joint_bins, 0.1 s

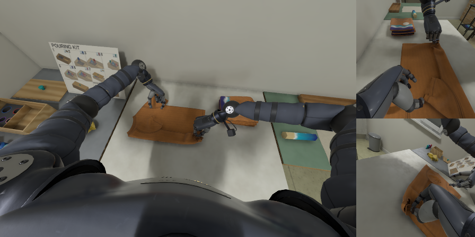R joints 76 41 -113 104 112 -36 -53, 371 -66 41, -16 4 -99, -13 99 6, 0, tips 16 41 123, 17 54 124, 7 45 63, -10 43 56, -22 42 51. L joints 54 32 -58 63 94 -92 -39, 499 191 74, -57 9 -82, -22 94 26, 29, tips 15 -16 124, 15 -77 125, 6 -44 74, -10 -40 66, -22 -39 59. Torso joints 744. Base. Head 8 60. Camera 116 9 639, 49 7 -87, 14 -99 0

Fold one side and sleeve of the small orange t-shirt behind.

126 129 129 126 129 127 125 0 128 128 128 128 128 128 128 128 128 128 128 128 128 128 128 128 128 128 128 128 128 128 78 128 128 128 128 128 128 128 128 128 128 128 128 128 128 128 128 128 128 128 128 128
